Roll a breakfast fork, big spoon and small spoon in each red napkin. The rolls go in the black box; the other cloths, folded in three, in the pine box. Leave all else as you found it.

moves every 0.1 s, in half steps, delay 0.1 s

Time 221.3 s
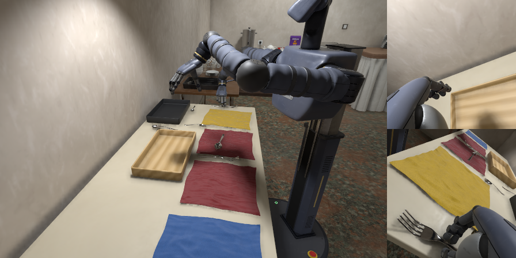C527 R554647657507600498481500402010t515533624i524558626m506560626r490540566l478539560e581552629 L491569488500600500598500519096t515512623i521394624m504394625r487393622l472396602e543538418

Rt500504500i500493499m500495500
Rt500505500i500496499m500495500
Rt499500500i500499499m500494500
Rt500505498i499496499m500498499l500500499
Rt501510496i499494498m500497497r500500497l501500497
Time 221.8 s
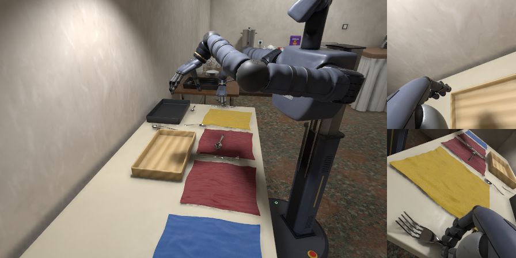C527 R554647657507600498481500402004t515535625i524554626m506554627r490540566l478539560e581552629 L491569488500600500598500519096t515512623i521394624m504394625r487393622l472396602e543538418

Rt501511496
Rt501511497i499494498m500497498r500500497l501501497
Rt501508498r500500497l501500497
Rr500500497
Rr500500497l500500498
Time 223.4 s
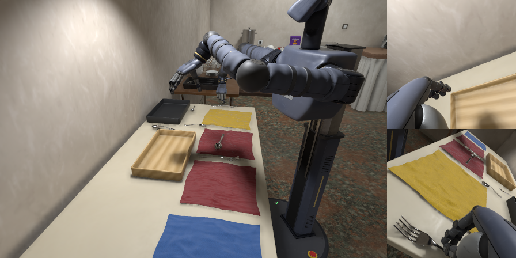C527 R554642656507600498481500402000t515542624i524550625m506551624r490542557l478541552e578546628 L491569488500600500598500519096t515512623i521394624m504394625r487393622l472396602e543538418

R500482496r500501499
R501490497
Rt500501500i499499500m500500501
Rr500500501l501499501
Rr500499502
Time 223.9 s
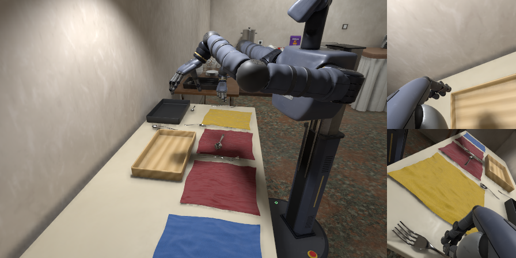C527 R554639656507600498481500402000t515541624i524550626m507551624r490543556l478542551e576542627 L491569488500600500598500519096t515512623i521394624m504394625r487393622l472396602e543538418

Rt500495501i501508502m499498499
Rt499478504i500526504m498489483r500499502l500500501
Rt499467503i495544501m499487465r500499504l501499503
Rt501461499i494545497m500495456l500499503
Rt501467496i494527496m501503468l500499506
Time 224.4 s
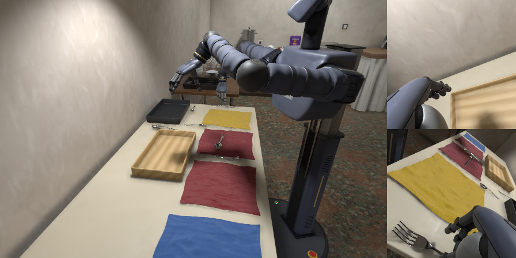C527 R554639656507600498481500402028t514516628i522581629m505538598r490541560l479540554e576542627 L491569488500600500598500519096t515512623i521394624m504394625r487393622l472396602e543538418

Rt501477496i495518495m501505485r500500502
Rm501502495r500500502l500499504
Rr500500502
Rr500500502
Rr500500502
hold
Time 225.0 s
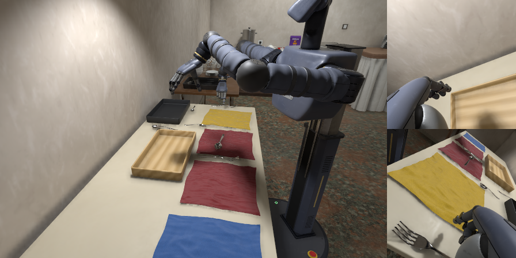C527 R554639656507600498481500402070t516488623i515603625m506543574r490541565l478539560e576542627 L491569488500600500598500519096t515512623i521394624m504394625r487393622l472396602e543538418

Rt499510502i499495501
Rt499516501i499488501
Rt500515499
R501500502501500502500t500511495i500494499
Rt500510488i500494491
Rt501511485i501491486
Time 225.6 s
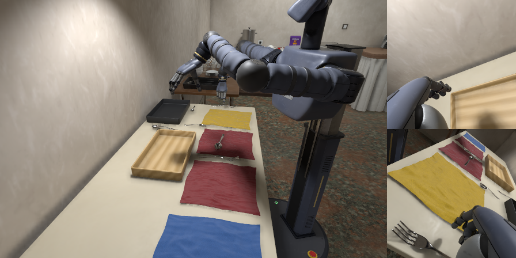C527 R554639656507600499481500402047t515505623i515590626m506543574r490541565l478539560e576542627 L491569488500600500598500519096t515512623i521394624m504394625r487393622l472396602e543538418

R502502499501500502500t501510487i501490483
Rt501512493i501491489
R501502502499500503500t501511497i501490495
R501500502499500503500t501512499i501490499
R501502502500500504500t501507500i501489500
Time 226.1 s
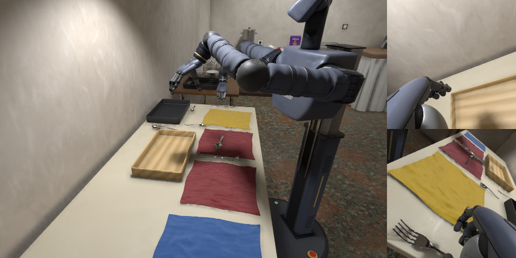C527 R554639656505600499481500402021t517523607i516574608m506543574r490541565l478539560e576542627 L491569488500600500598500519096t515512623i521394624m504394625r487393622l472396602e543538418

Ri501495500
R500502500501500502500t500499500i500499500
R502502499501500502500t499495499i500497499m500500499l501500499
Rt500498500i500498500m500501500l501500500
R501500502499500503500t500499500
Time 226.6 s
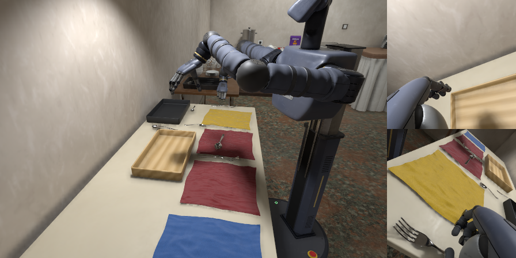C527 R554640656502600499481500402011t517528606i517566608m507543574r490541565l478539560e577542627 L491569488500600500598500519096t515512623i521394624m504394625r487393622l472396602e543538418

Rt501504499i501498499m500500499r500500499l500501499
R501502502501500502500t500501500i500499500m500500501r500500501l500501500
R500502500501500502500t500503499i500497499m500500499r500500499l500500499
Rt500500501i500501501m500500501r500500501l500500501
R500500500501500502500t500502499i500498499r500499500l500499500
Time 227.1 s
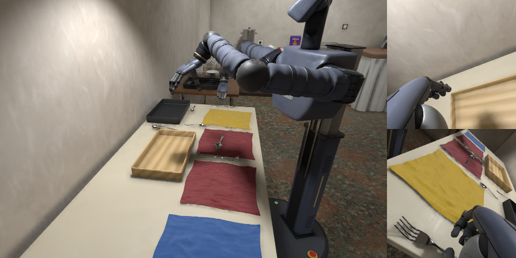C527 R554640657501600500481500402009t517529606i518563607m507544574r490541565l479539559e577542627 L491569488500600500598500519096t515512623i521394624m504394625r487393622l472396602e543538418

Rt500501501i500502501r500500501l500500501
Rt500501500
hold
hold
R502504499
R500508500
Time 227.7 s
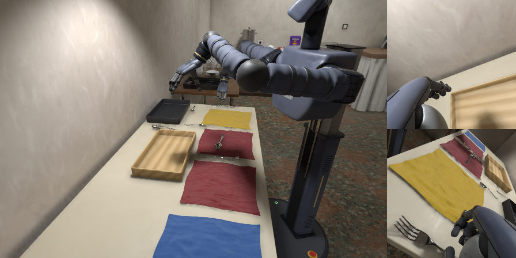C527 R554640657500600500481500402008t517531606i518564608m507543574r490541566l478539560e577542627 L491569488500600500598500519096t515512623i521394624m504394625r487393622l472396602e543538418

R501518502
R501524502
R503526501
R501524502
R500520500
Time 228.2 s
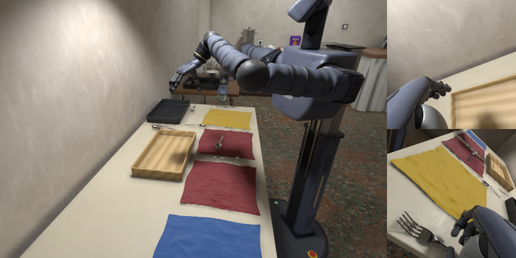C527 R554645657500600500481500402008t517531606i518564608m507543574r490541566l478539560e579547628 L491569488500600500598500519096t515512623i521394624m504394625r487393622l472396602e543538418

R500518500
R500516500
R500514500
R500510500
R499508498
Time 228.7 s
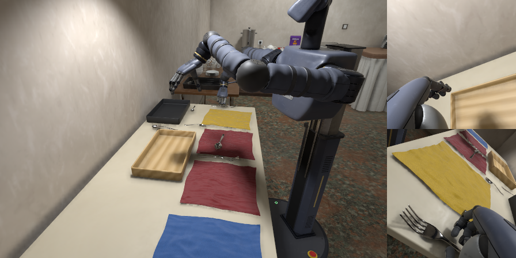C527 R554650657500600500481500402008t517531606i518564608m507543574r490541566l478539560e582552629 L491569488500600500598500519096t515512623i521394624m504394625r487393622l472396602e543538418

hold
hold
hold
Rt500505500i500495500
hold
Ri500494500
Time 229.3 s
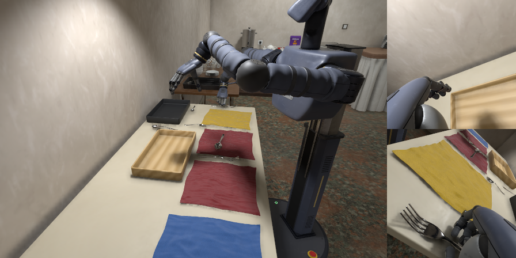C527 R554651657500600500481500402007t517532606i518563608m507543574r490541566l478539560e582554629 L491569488500600500598500519096t515512623i521394624m504394625r487393622l472396602e543538418

Ri501494500
Ri501494500
Rt500501500i501494499
Ri500499499
Rt500500499i500498498r500500499l500500499
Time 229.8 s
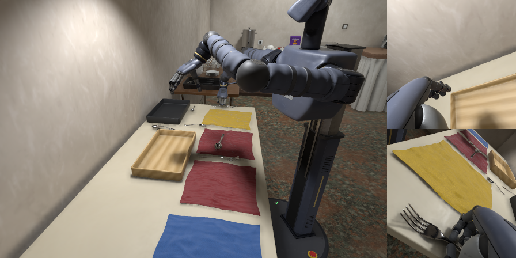C527 R554651657500600500481500402000t517536607i519554609m507543574r490541566l478539560e582554629 L491569488500600500598500519096t515512623i521394624m504394625r487393622l472396602e543538418

Rt501502498i501497498m500500497r500500497l501500497
hold
Rt501504499i501496499m500500497r500500497
Rm500500497r500500497l500500497
Rm500500497
Rt500503498m500500497r500500497
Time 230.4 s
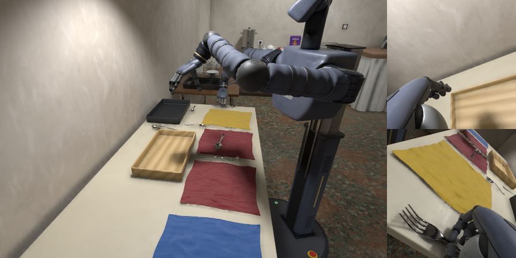C527 R554651657500600500481500402000t518536606i520553608m507544570r490540562l479539556e582553629 L491569488500600500598500519096t515512623i521394624m504394625r487393622l472396602e543538418

Rm500500497r500500497l500501498
R500500500m500500497
R500498500
R500492500t500503499m500501498r499501499l500501499
R500488500
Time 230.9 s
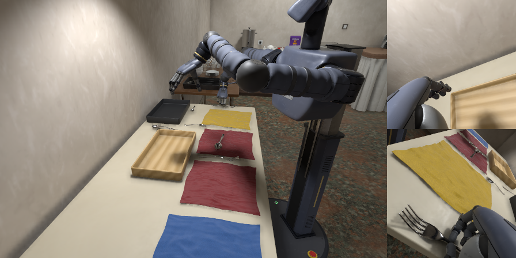C527 R554651657500600500481500402000t518536606i520553608m507544566r490540559l479540553e582553629 L491569488500600500598500519096t515512623i521394624m504394625r487393622l472396602e543538418

R500484500
R502484499t500504498i500496498r500501499
R502482499
R500482500
R500484500
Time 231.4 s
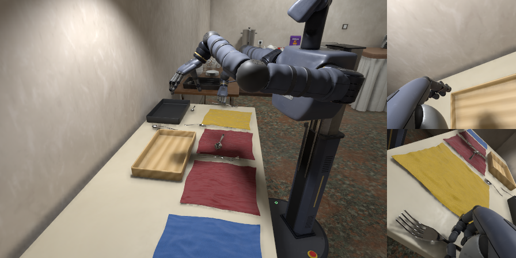C527 R554647657500600500481500402000t517536606i519552608m507545564r490542557l478541553e580549629 L491569488500600500598500519096t515512623i521394624m504394625r487393622l472396602e543538418

R500484500
R500486500
R499490498
hold
hold
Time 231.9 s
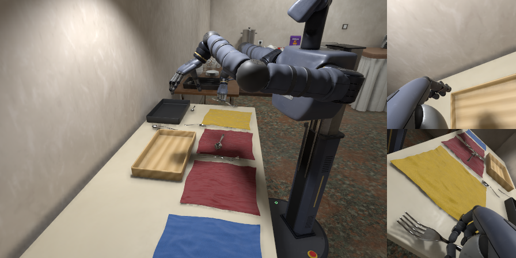C527 R554644657500600500481500402000t517536606i519552608m507545564r490542557l478541552e578545628 L491569488500600500598500519096t515512623i521394624m504394625r487393622l472396602e543538418

R502498499
hold
R500498500
R499498498
R499496494
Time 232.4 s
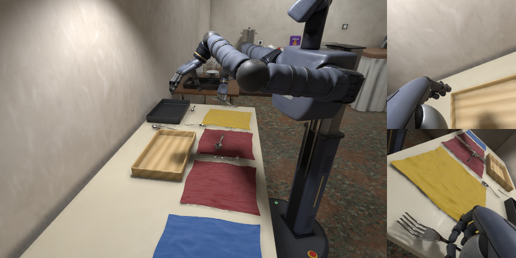C527 R554643657500600500481500402000t517536606i519552608m507545564r490542557l478541552e578545628 L491569488500600500598500519096t515512623i521394624m504394625r487393622l472396602e543538418

R497492488
R496486481
R496484474500502500500
R494486466500506500500
R492490456499512498500
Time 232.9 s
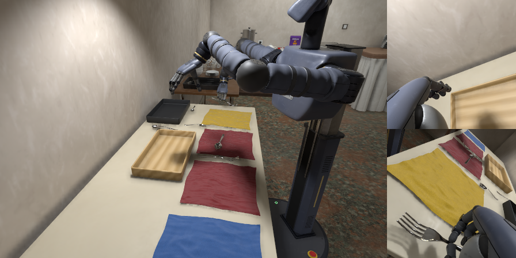C527 R553641652500600500479500402000t517536606i519552608m507545564r490542557l478541552e576539627 L491569488500600500598500519096t515512623i521394624m504394625r487393622l472396602e543538418

R489492446500520496500
R486494438500526496500
R484496435500528496500e484456482
R484498435500528496500e484460482
R484498435501528497500
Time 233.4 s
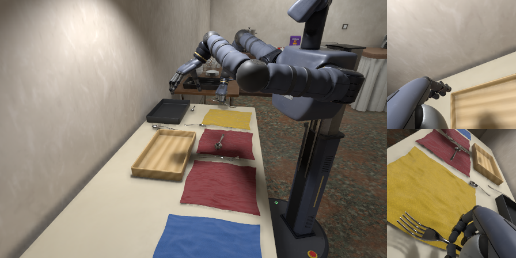C527 R550639637504600500460501408000t517536606i519552608m507545564r490542557l478541552e572528623 L491569488500600500598500519096t515512623i521394624m504394625r487393622l472396602e543538418

R484498435501528497500
R484498435498526497500
R483498433498526497500
R483498433501528497500
R484498435501528497500
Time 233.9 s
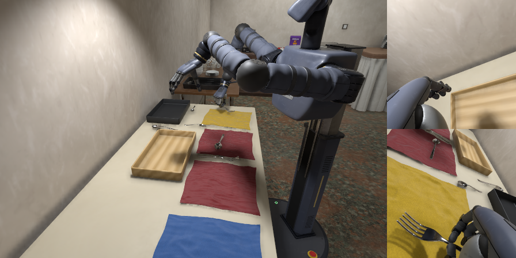C527 R546639620507600498438503421000t517536606i519552608m507545564r490542557l478541552e571519619 L491569488500600500598500519096t515512623i521394624m504394625r487393622l472396602e543538418

R484498435500528496500
R484498435500528496500
R484498435501528497500
R483498433501528497500
R483500433500528496500
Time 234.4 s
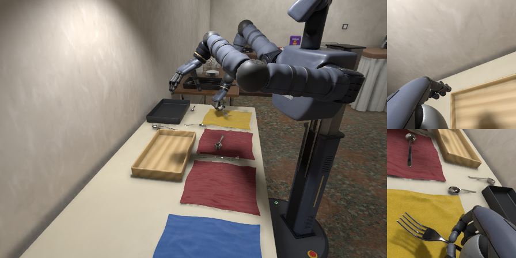C527 R541639603510599497420506440000t517536606i519552608m507545564r490542557l478541552e575514618 L491569488500600500598500519096t515512623i521394624m504394625r487393622l472396602e543538418

R486500445499524498500e540518520
R493498465499516498500
R497498479500510500500
R496498486502508499500
R496500481500508500500
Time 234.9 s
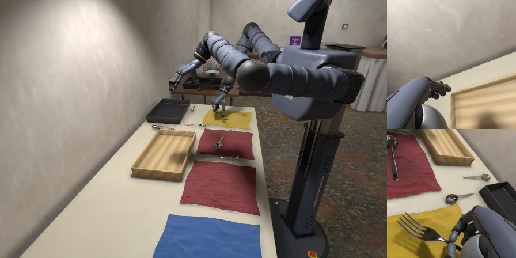C527 R539639591511599495411507454000t517536606i519552608m507545564r490542557l478541552e585518623 L491569488500600500598500519096t515512623i521394624m504394625r487393622l472396602e543538418

R499500482499508498500
R497498479499506498500
R492498472501510497500
R487500452501518497500
R482498439501524497500
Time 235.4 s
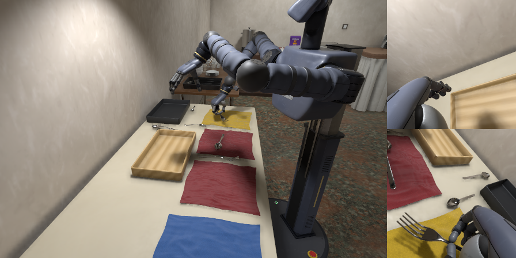C527 R538639585513599494408510462000t517536606i519552608m507545564r490542557l478541552e599530629 L491569488500600500598500519096t515512623i521394624m504394625r487393622l472396602e543538418

R480496435501528497500
R481498434501528497500
R481498434501528497500
R484498435501528497500
R484498435500530496500
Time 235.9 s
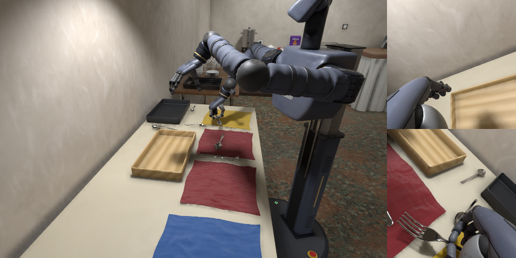C527 R533639568514599491402512486000t517536606i519552608m507545564r490542557l478541552e595546631 L491569488500600500598500519096t515512623i521394624m504394625r487393622l472396602e543538418

R484498435500530496500
R484498435500528496500
R486498434501526497500
R487498436501526497500
R492500440501522497500e417534463
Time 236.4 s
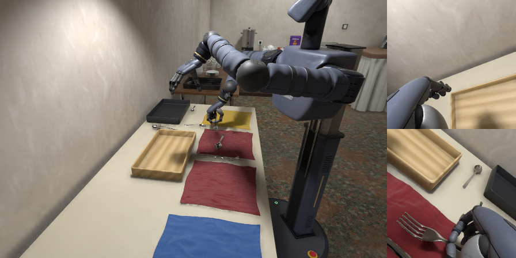C527 R529638551514598488402516511000t517536606i519552608m507545564r490542557l478541552e574558627 L491569488500600500598500519096t515512623i521394624m504394625r487393622l472396602e543538418

R498500445501514497500e431530462
R503500451e445526468
R510502454499502498500
R511500456
R511500456
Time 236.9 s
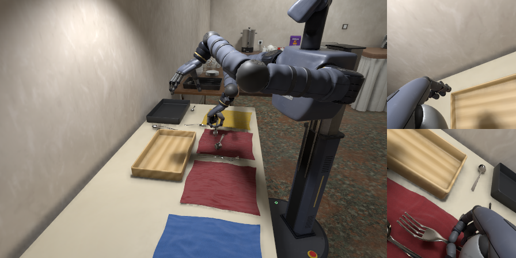C527 R529639537515598486404517520000t517536606i519552608m507545564r490542557l478541552e557566617 L491569488500600500598500519096t515512623i521394624m504394625r487393622l472396602e543538418

R510500454t502504498i501497499
R510500454
R509500457
R510500459
R509500464
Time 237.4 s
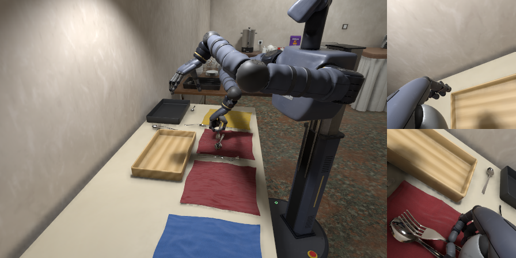C527 R532639525515598486404517520000t518536606i520553609m507545564r490542557l478541552e547573608 L491569488500600500598500519096t515512623i521394624m504394625r487393622l472396602e543538418

R508502474
R504500484
hold
hold
hold
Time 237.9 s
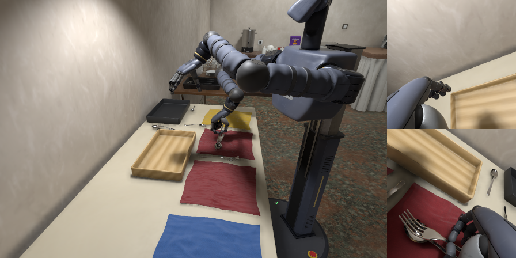C527 R533639520515598486404518520000t519536606i520553609m507545564r490542557l478541552e543577602 L491569488500600500598500519096t515512623i521394624m504394625r487393622l472396602e543538418

R500502500501500502500
R499506498500500504500
R501512497501500506500
R501516497501500506500e496508489
R500516496501500509500
R500516496501500509500
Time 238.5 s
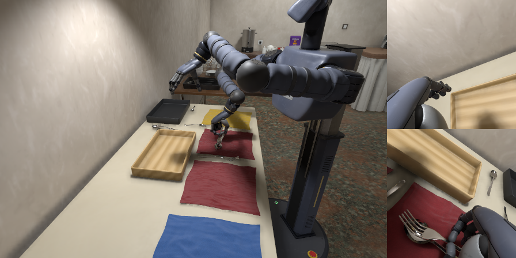C527 R533641520511599487403514520000t519536606i520553609m507545564r490542557l478541552e542578600 L491569488500600500598500519096t515512623i521394624m504394625r487393622l472396602e543538418

R501516497501500506500
R500514500501500506500
R500512500501500506500
R502510499500500504500
R502508499500500504500
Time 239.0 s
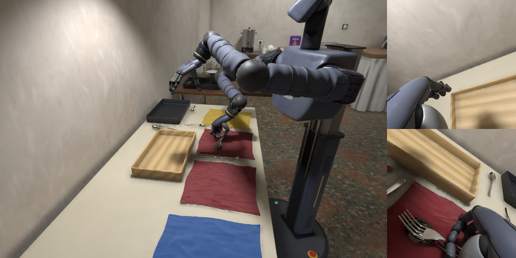C527 R533645519505599488402507520000t519536606i520553609m507545564r490542557l478541552e542581599 L491569488500600500598500519096t515512623i521394624m504394625r487393622l472396602e543538418

hold
R500502500
hold
Rt500504498i500496497
hold
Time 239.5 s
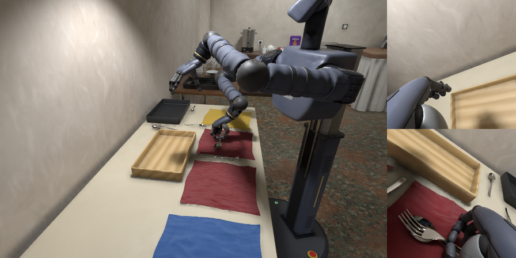C527 R533646519503599488402505520000t519536606i520553609m507545564r490542557l478541552e542582598 L491569488500600500598500519096t515512623i521394624m504394625r487393622l472396602e543538418

hold
hold
hold
hold
hold
hold
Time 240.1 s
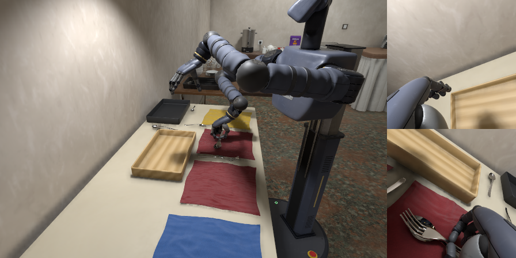C527 R533646519503599488402505520000t518537606i519553609m507545564r490542557l478541552e542582598 L491569488500600500598500519096t515512623i521394624m504394625r487393622l472396602e543538418

hold
Rt500503499
Rt500501500i500498499
Rt500499500i500501500
Rt500498500i500502500
Rt500496500i500504500
Rt500495500i499505500
